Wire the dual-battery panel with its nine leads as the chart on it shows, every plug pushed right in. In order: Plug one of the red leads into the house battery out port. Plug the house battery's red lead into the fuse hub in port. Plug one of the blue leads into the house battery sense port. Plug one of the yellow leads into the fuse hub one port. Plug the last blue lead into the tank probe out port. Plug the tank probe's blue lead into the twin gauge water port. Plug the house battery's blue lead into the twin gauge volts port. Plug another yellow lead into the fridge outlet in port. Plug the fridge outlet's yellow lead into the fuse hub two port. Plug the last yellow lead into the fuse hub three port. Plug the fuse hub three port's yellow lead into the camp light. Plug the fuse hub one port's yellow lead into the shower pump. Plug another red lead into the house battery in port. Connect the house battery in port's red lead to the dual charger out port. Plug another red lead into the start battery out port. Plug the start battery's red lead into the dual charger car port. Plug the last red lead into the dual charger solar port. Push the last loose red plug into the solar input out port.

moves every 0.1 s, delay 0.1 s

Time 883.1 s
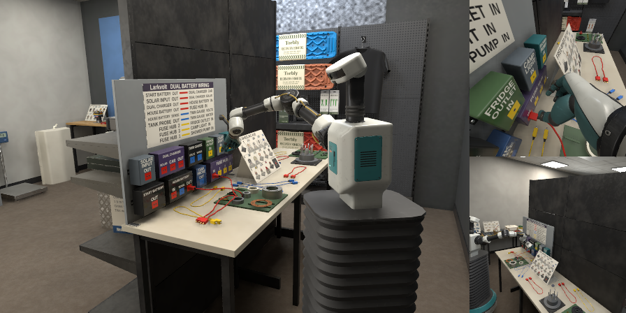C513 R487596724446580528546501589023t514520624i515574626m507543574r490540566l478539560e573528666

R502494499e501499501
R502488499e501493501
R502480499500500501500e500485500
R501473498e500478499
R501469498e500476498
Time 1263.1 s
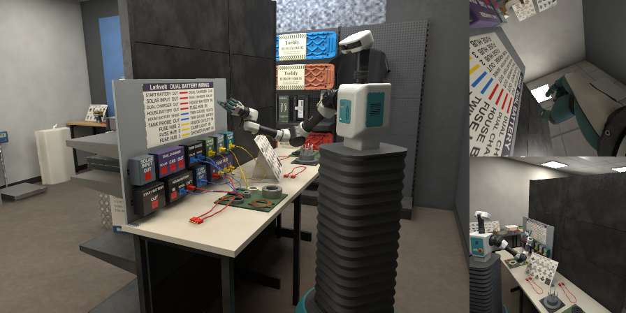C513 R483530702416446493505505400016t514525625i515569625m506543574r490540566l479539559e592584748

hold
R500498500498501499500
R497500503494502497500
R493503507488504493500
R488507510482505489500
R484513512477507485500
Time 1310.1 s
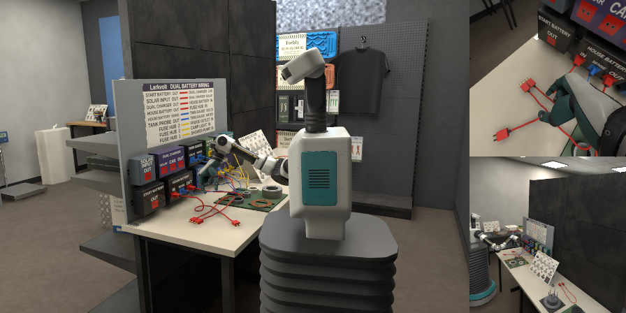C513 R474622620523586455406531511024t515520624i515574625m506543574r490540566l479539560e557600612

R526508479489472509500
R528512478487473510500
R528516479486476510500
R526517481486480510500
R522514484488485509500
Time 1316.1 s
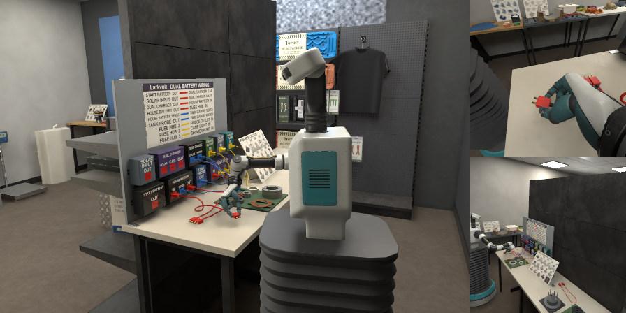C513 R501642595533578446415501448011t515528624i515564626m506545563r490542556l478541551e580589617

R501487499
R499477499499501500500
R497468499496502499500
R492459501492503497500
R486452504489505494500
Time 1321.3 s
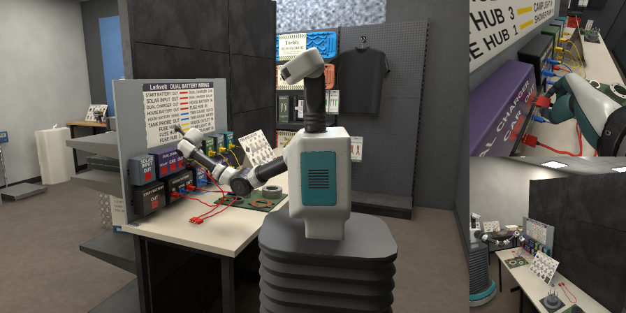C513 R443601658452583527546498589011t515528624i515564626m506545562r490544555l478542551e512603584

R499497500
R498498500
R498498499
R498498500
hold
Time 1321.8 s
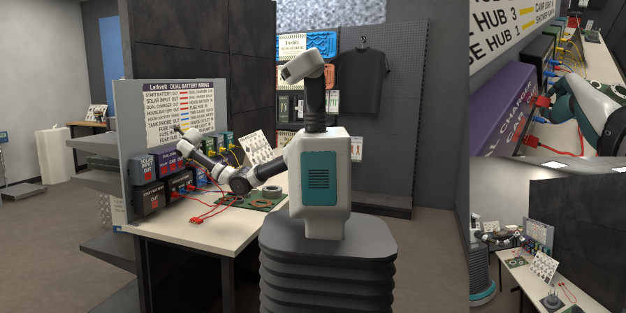C513 R442600659452583528546497589011t515528624i515564626m506545562r490544555l478542551e511602584

R499498500
Rt503518495i503483494m500500501
Rt503521494i503480493
Rt504524492i504477491
Rt504526491i505474490
R499498499500501500500t505530488i506470487
R498498498
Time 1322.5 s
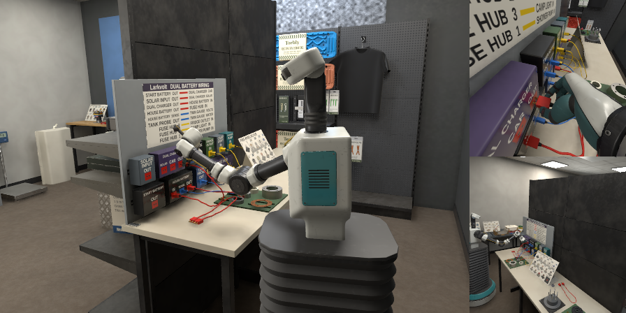C513 R442600659452583528546497589010t515529624i515563625m507545563r490544555l478542551e511601584

R497498498500501500500
R497499499
R497498500
R497497501
R497496500
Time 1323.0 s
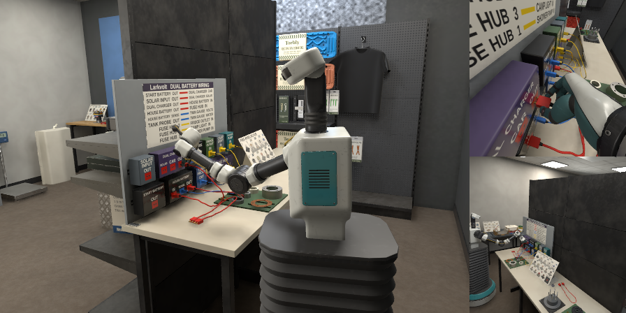C513 R441601659453584528548498588010t515529624i515564625m507545563r490544555l478542551e510600583

R496495499
R495496498
R494498498
R493499499
R493500500
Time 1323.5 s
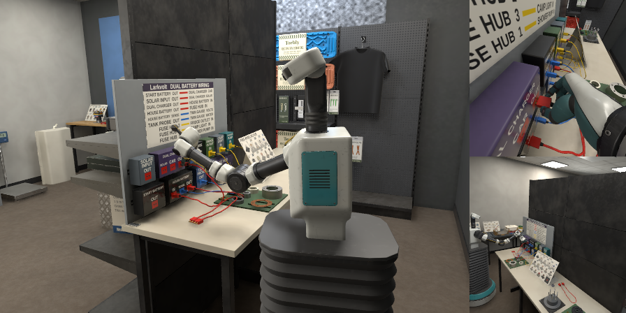C513 R440600659453584528548497588010t514530623i515564626m507545563r490544555l478542551e509599583

R493500501
R493499502
R493498502
R493498500
Rt506528489i506468486
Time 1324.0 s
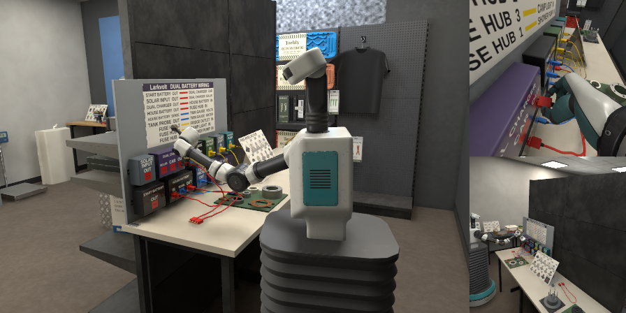C513 R440600660453584528548498588009t512530623i515565626m507545563r490544555l478542551e508598583

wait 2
R492500498
R491501497
R491502498
R491502499
R492501500
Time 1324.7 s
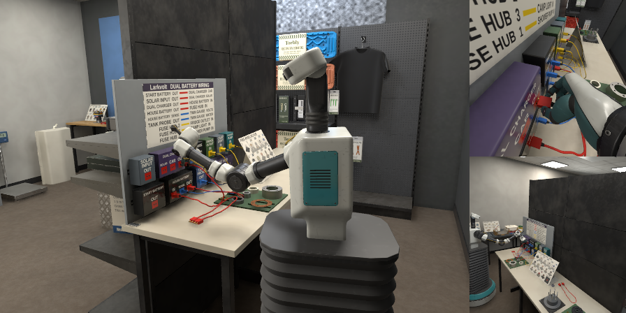C513 R440600660453584529549497587009t512531623i515565626m507545563r490544555l478542551e508598582

R492499500
R494497499
R494497498
R494498498
R494499498
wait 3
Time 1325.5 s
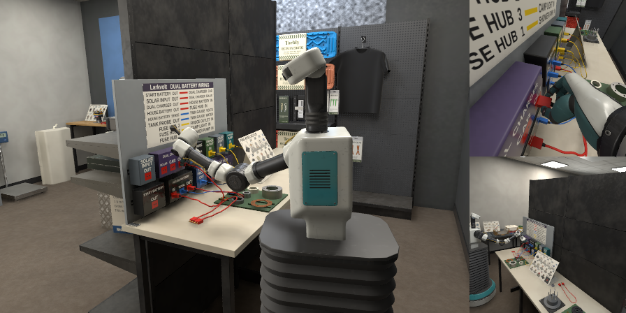C513 R439600660453584529548497587009t513531623i515565626m507545563r490544555l478542551e508598582

R499499499t502515496i503483495
R503498499t499500500i500499500
R503498499t500498500i500502500
R503498499t500497500i500504500
Rt500491500i500509499m500500502r500499502l500499501
Rt501491500m500498507r500497504l501498505
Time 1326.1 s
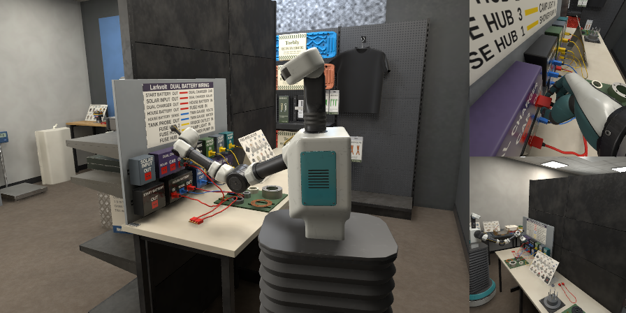C513 R439601660452583528547498588014t513528623i515568626m507545563r490544555l478542551e509599583

Rt501494501i500504500m500498507r500498504l500499504
Rm500499507r500498507l501498504
Rt501500501i500498500m500500505l501499504
Rl501499504
Rr500500502
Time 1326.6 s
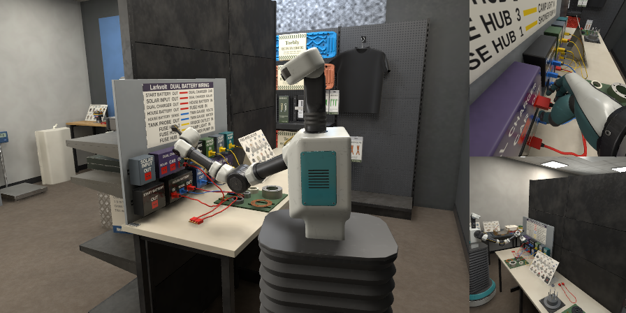C513 R440600660452583528547498588024t514520625i515574626m507543572r490540563l479539556e509599583

Rm500500501r500500502
hold
Rl500500501
R502497498
hold
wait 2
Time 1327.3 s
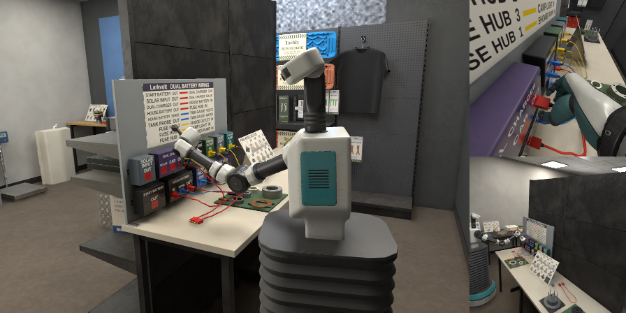C513 R440600660452583528547498588023t514520625i515573625m507543574r490540566l478539560e509599583

R506496496i500501500
R511493493
R516487490
R518482488
R519477488
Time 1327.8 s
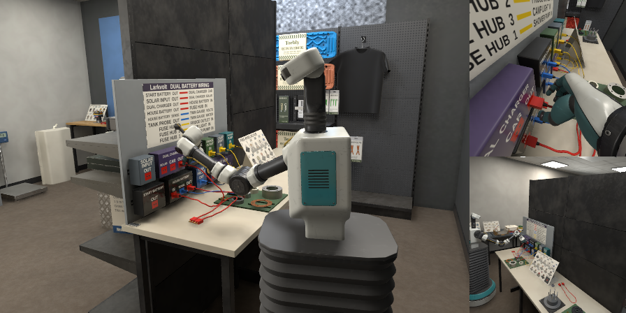C513 R444597658452583528548498588024t514520625i515574625m507543574r490540566l478539560e511602584

R519475488
R515477488499495499500
R509482486499487499500
R501490485500479498500
R495496484501473498500
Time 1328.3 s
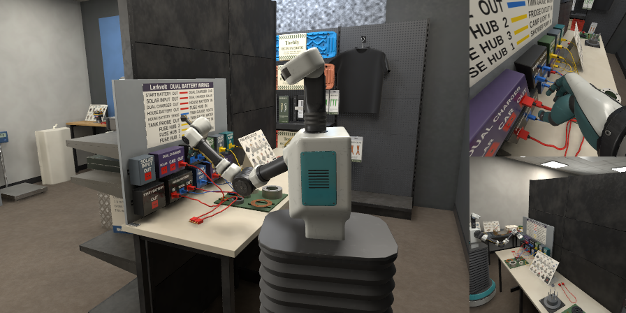C513 R451588652450584522538498593024t514520625i515574625m507543574r490540566l478539560e514603586

R491501484503470497500
R491503483504470497500
R491505482505470498500
R492506481505469498500
R493508479506469499500
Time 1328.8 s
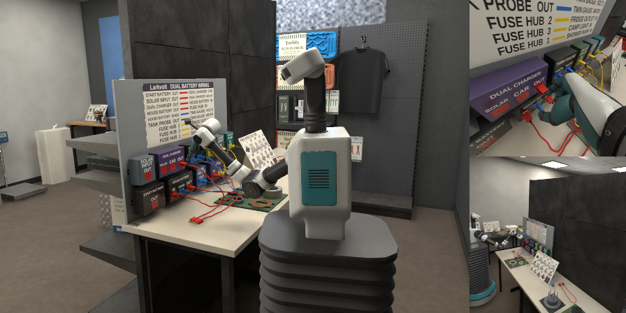C513 R446590643448586502489491599024t514520625i515574625m507543574r490540566l478539560e524608592

R494509478507470499500
R496511476507470500500
R498514475507470500500
R502518473506470501500
R505524472504469501500
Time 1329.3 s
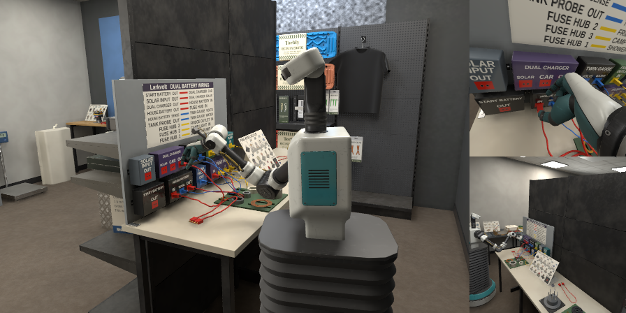C513 R444597632453587487443481580024t514520625i515574625m507543574r490540566l479539560e539611599

R512532470500470502500
R519540471496473501500
R526548476490480500500
R529551483485488498500
R529548491482496497500
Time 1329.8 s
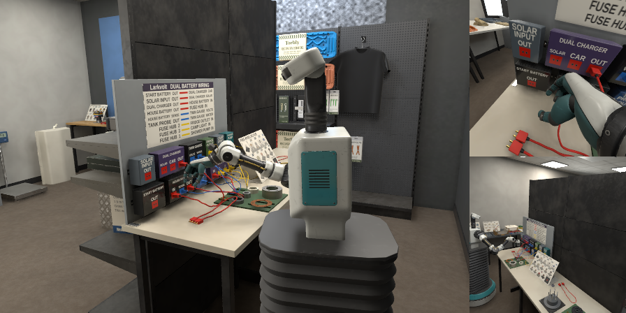C513 R453616619462585464415483549024t515520625i515574625m507543574r490540566l479539560e566605610

R526541496483500496500
R521531500487502496500
R515521500491503497500
R508511500495502498500
R503503499
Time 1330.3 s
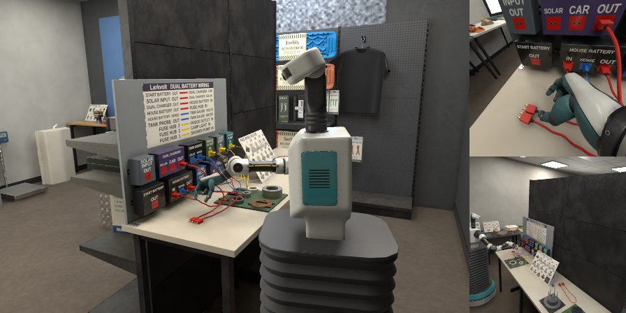C513 R463632617466577446415499552024t515520625i515574625m507543574r490540566l479539560e581594615

hold
R500498499500500500500
hold
hold
R494509494
R487519490
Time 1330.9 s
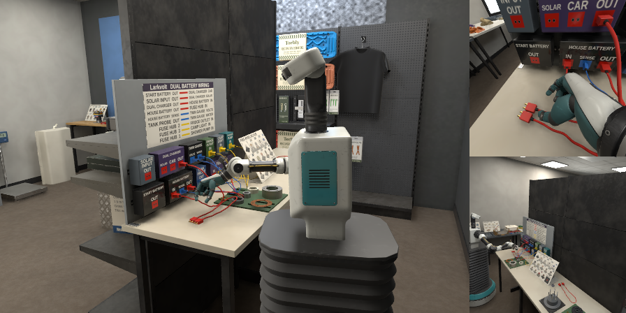C513 R464633617467577445415500552024t515520625i515574625m507543574r490540566l479539560e581593615

R482526486500501501500
R482525487501501501500
R489523491
R496520495
R500515499
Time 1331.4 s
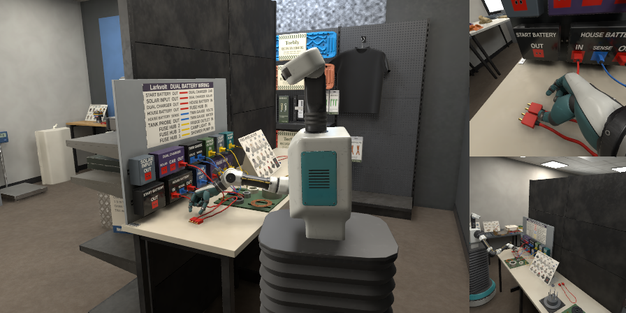C513 R457645612466576445415499553024t515520625i515574625m507543574r490540566l479539560e572615603

R501511500
R500507499
R501504498
R506501495
R511500492
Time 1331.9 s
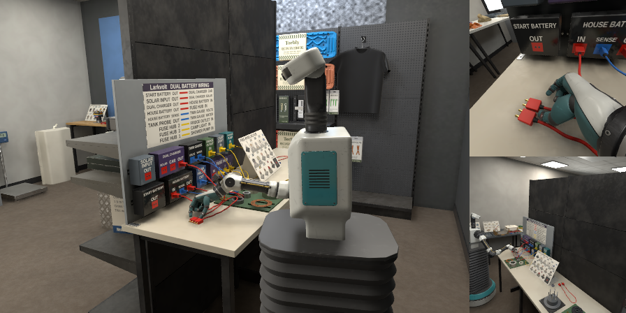C513 R457650612465576446415499553024t515520625i515574625m507543574r490540566l479539560e572618600

R515499490
R513499491
R502499496t499498500
R491499500
R487499498
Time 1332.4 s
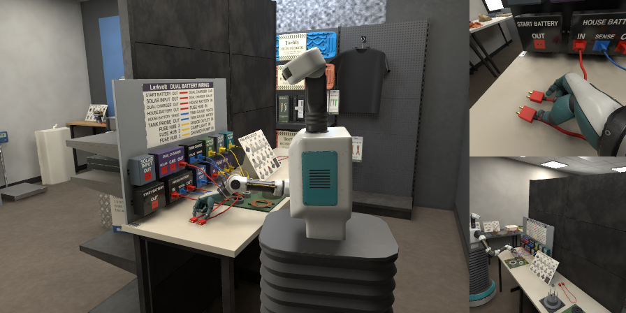C513 R461650609465576446415499553024t515520625i515574625m507543574r490540566l479539560e578616601

R489499493
R492499490t499500499
R494500489l501501500
R496499493
hold
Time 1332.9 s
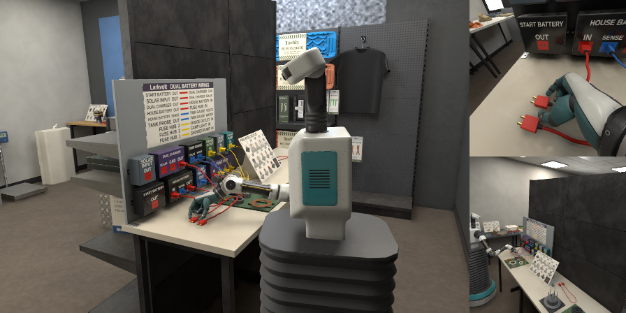C513 R457650606465576446415499553024t515519624i515574625m507543574r490540566l479539560e572621597

R499499499
hold
Rt500501501
hold
Rt500504501i500494500
R500499499500499499500t500505500
Rt499506500i500494500
Rt499506500i500494500
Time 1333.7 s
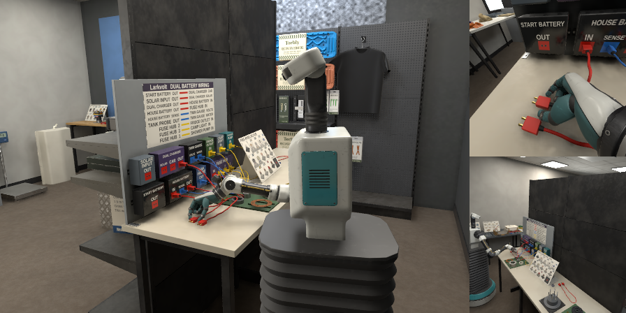C513 R457650606466576445415500553021t516521625i515570626m507543574r490540566l479539560e572621596

R500498499500500499500t499505500i500494500
Rt499506500i500494500
R500499499500500500500t499506500i500493500
Rt500508498i501491498
R500499499t502522493i504478492m500500497r500500497l500500498
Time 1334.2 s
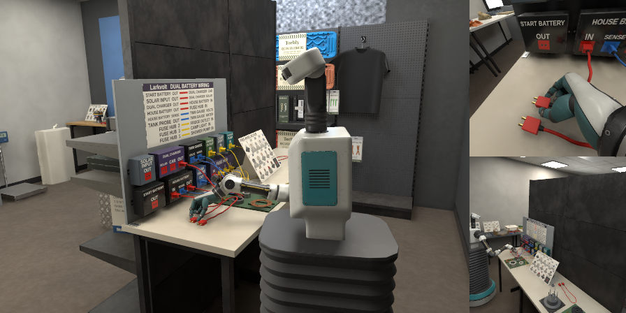C513 R457650606467577445415501553012t515527625i515565626m507543574r490540566l479539560e571621597

Rt503533487i506468486
Rt503535486i506467485m500500497r500500497l500500497
Rm500500497r500500497
R500496499m500500497r500500497l501500498
R500493499m500500497r500500497l501501498
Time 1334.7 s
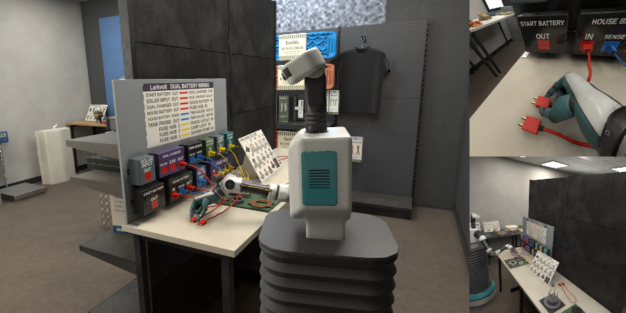C513 R457650606467577445415501553010t516528625i516563626m507544570r490540562l479540557e571621597

R500488499
R500484499m500500497r500501497l500500498
R500481498
R500480498m500500497r500501497l500500498
R500484499
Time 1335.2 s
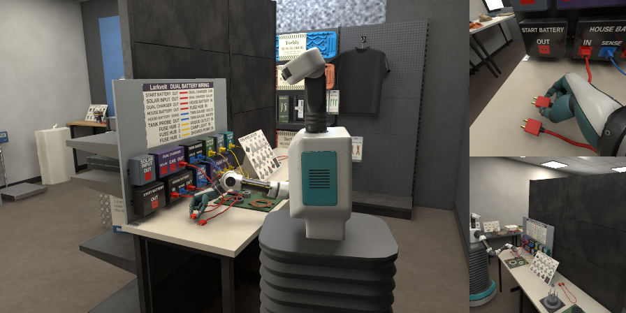C513 R457645606466577445415500553010t515529625i516563626m507544566r490541558l479540554e572619599

Rm500501498l500501498
hold
Rm500501499r499501499l500501499
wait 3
R499499499
hold
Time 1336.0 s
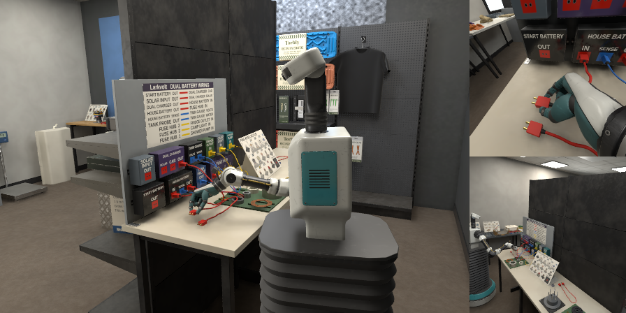C513 R457642606466577445415500553010t515529625i516563626m507545563r490542556l478541551e572617601

R499499499
hold
hold
R500491499500499500500
R499482499
R496472498499501499500
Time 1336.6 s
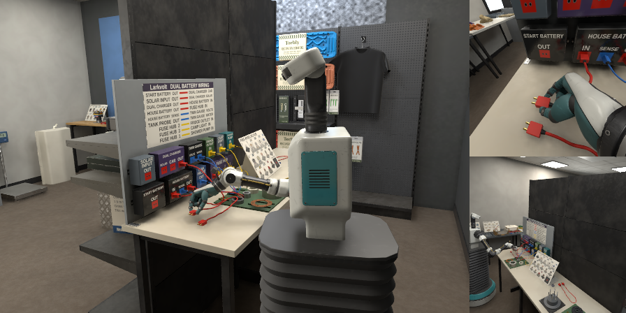C513 R456641606467576445415501553010t515529625i516563626m507545563r490542556l478541551e572617601

R491468497497505498500
R481468497494512498500
R472472497491518498500t502527490i504473489m500500499r500501499
R469482499490523498500t502522493i503478492
R471492503491525498500t502525491i503475490
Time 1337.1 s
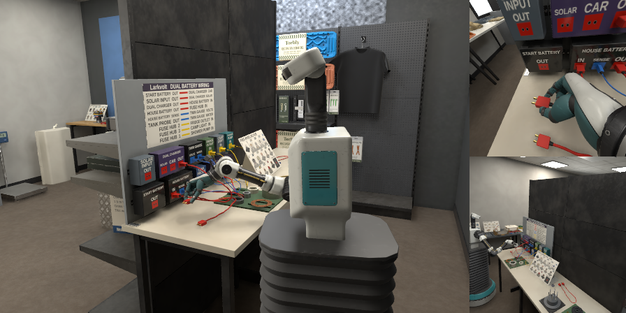C513 R450628606461573444423507563010t515529625i516563626m507545563r490542556l478542551e563618599

R476501506492525497500t503528490i504472488r500501500
R479505508492525496500t504531488i506469486
R481508508493525496500t504534486i507466484
R482510508494526495500
R483510507495526495500
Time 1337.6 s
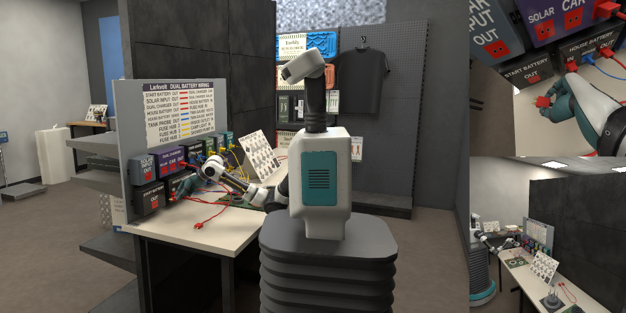C513 R437628609443568454455522587010t515529625i515563626m507545562r490543556l478542551e543627583

R485510505496526495500
R487510503498526495500
R488509501500527494500
R488507500503526494500
R489506498505526494500
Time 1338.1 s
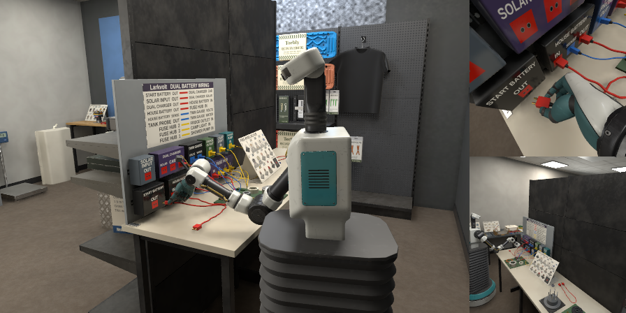C513 R428633613434571477498529596010t514529625i515563626m507545562r490543556l478542551e527627567

R490504495509525494500
R490502492511524493500
R491500490513520494500
R493499490514516494500
R496499492512510496500t503531488i506469486
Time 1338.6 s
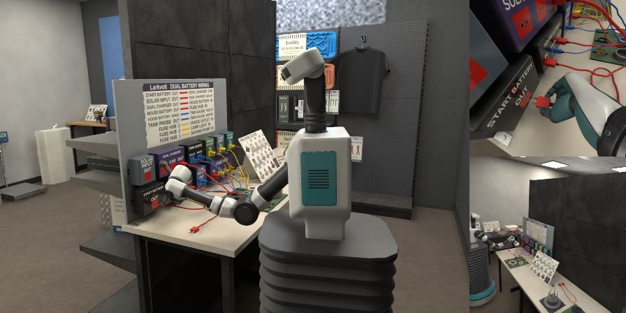C513 R423635612439578513539514591010t514529625i515563626m507545562r490543556l478542551e513620552

R498498493509506497500t502523493i504477492
R499498496505503499500t502517495i503482494
hold
hold
hold
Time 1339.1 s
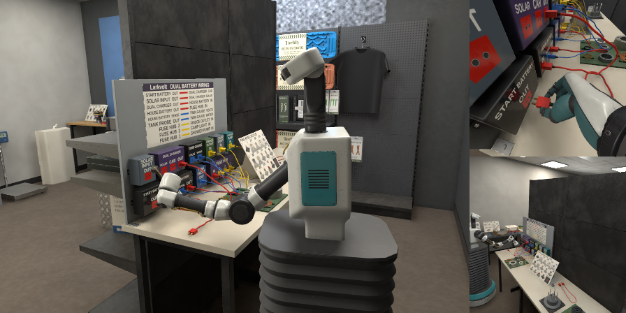C513 R422635610445578530548501588011t514528625i515564626m507545562r490543556l478542551e509618548

hold
hold
R502498499
hold
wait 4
R498497499500502500500
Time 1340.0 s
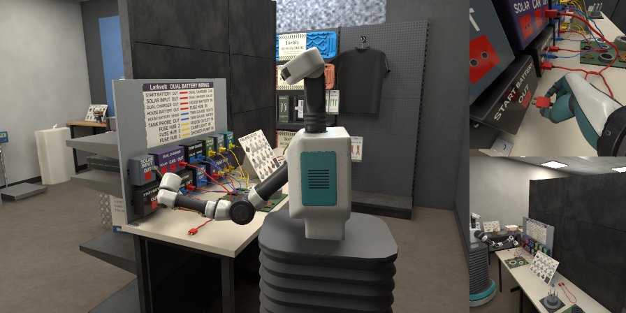C513 R422635610445578530548501588011t514528625i515564626m507545562r490543556l478542551e510618548

R496497500499503500500
R494497501499503500500
R494497502499503500500
R496497501
R498498500
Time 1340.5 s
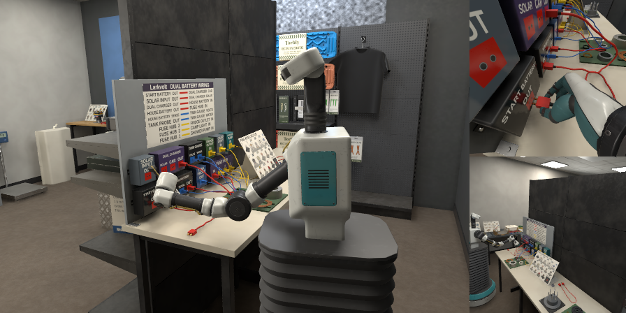C513 R420635611446578531552502585011t514528625i515564626m507545562r490543556l478542551e507615548

R499498500
R498498500
R498498500
R498498500
hold
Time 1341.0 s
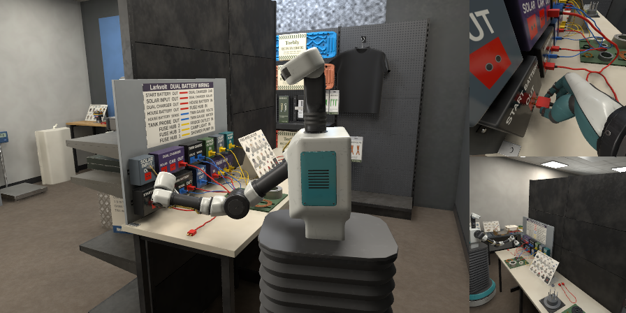C513 R418635612446578531552502585011t514528625i515564626m507545562r490543556l478542551e505613549

R499497500
R499497500
hold
Rt503521494i504478492
Rt504524493i505475491
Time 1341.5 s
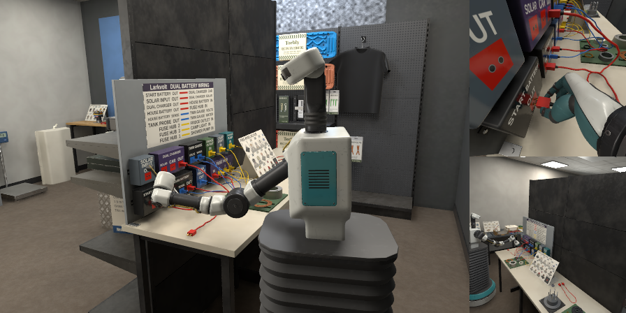C513 R418635612446579531552502585011t513529625i515564626m507545562r490543556l478542551e505612549

Rt504527491i505472489
R499498499501500501500t505530489i504468486
R497499498502500503500t505532487i502464483
R497500498t506529489i506467486
R497500499501500502500t506531488i506466485
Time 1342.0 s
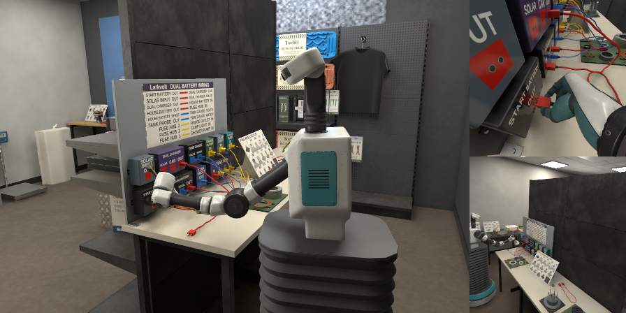C513 R418635612445577532553502585009t512530624i515564626m507545562r490543556l478542551e505612549

R497498500t507532487i507465484
R497498501
R496496500t506532487
R496495499
R495495498
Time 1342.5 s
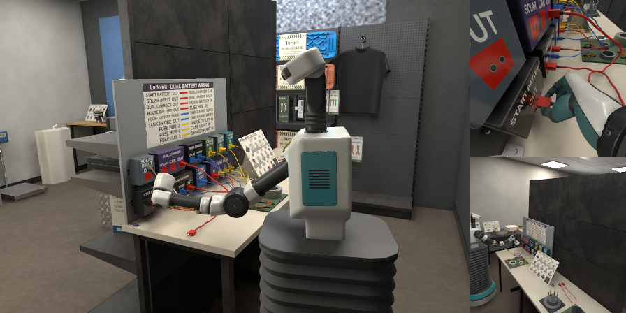C513 R417635612445577533553502585009t512530624i515564626m507545562r490543556l478542551e504612549

R494498498
R494499498
R494500500
R493500501
R493498502
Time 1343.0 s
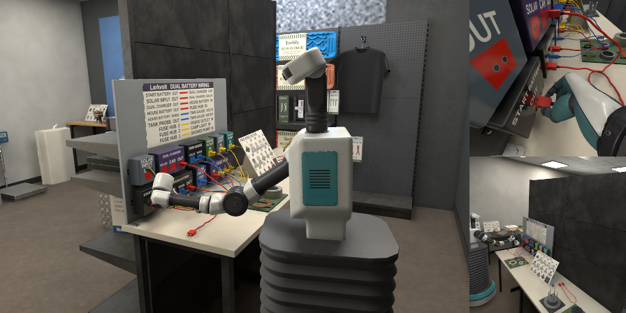C513 R416635612445577533553502585009t512531624i515565626m507545562r490543556l478542551e503611550

Rt509531488
R493497500
hold
hold
R499498499t506524492i505472490
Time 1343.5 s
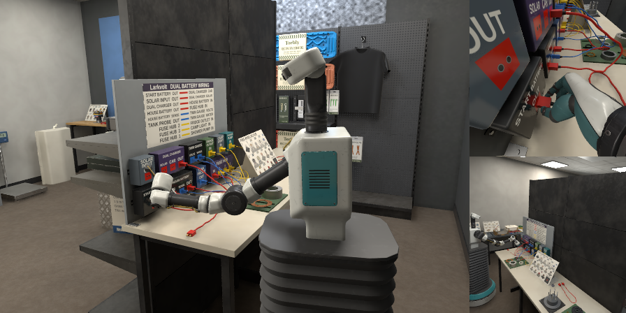C513 R415635613445577533553502585009t512531624i515565627m507545562r490543556l478542551e503610550

R503499499t502508498i501490498
R503499499t500499500i500501500
Rt500497500i500503500
R502498499t500496499i500505499
Rt501489499i500510498m500499505r500498504l500500503
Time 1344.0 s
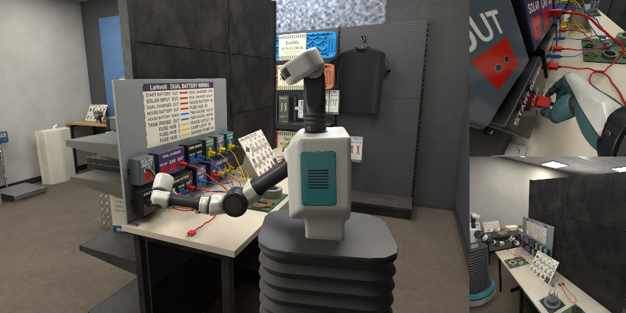C513 R415635613444576533552502585013t512528625i515568627m507545562r490543556l478542551e504611550

Rt502492500i500508499m500499506r500499503l500499503
Ri500504499m500500506r500498507l501498506
Rt501500500i500499500m499500506r500499504l500499503
Rt501501500m499500506r500500504l500500503
Rr500500502l500500502
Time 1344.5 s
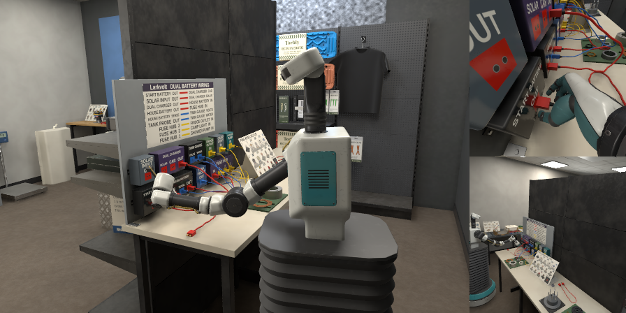C513 R416635613444576533552502585024t514520624i515575625m506544571r490541562l478540557e504612550

R504497497m500500502r500500502
R508496495m500500501r500500502
R513493492r500500502l501500501
R516488490r500499501
R518482488r500499501
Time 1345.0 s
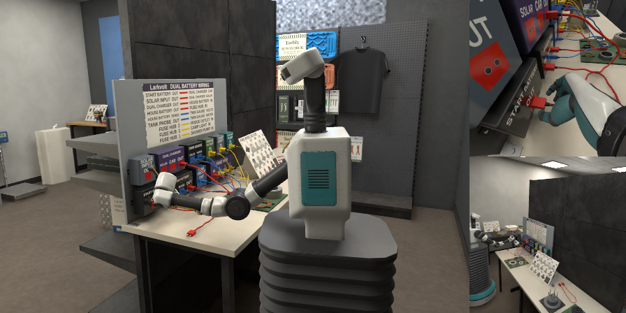C513 R419634611444576533552502585024t515520624i515574625m506543574r490541566l479540559e506614549

R519477488l500499501
R519476489499498501500
R518478491497495502500
R515483495494489504500
R512489500492482505500
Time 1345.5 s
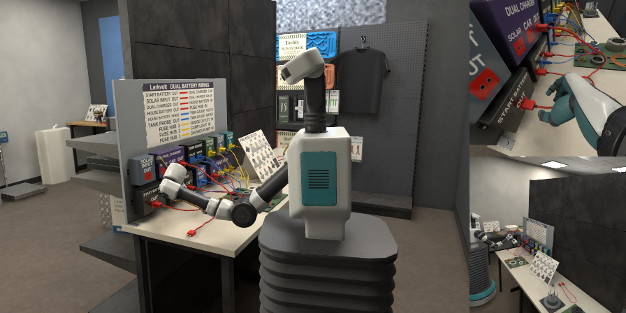C513 R428624606441576528548506587024t515520624i515574625m506543574r490540566l479539560e511620545

R509494503492475506500
R507497502494471507500
R507498499497469506500
R508498496500468506500
R510497493503468505500
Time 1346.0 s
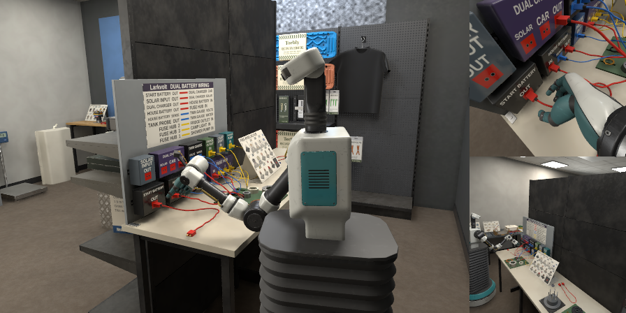C513 R431623606430571491505518598023t515520624i515574625m506543574r490540566l479539560e523628555

R513498490505469504500
R516498488506469504500
R518499485507470503500
R521501483507469502500
R524504480508469501500
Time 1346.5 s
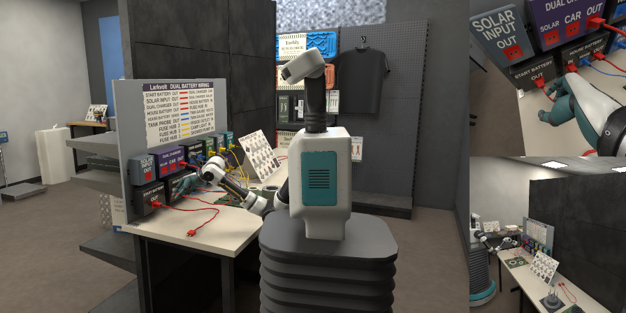C513 R439623600438569463455508589023t515520624i515574625m506543574r490540566l479539560e542632572

R528508478508469500500
R533513475507469499500
R535516475506471498500
R535516477505474497500
R530513481503479497500
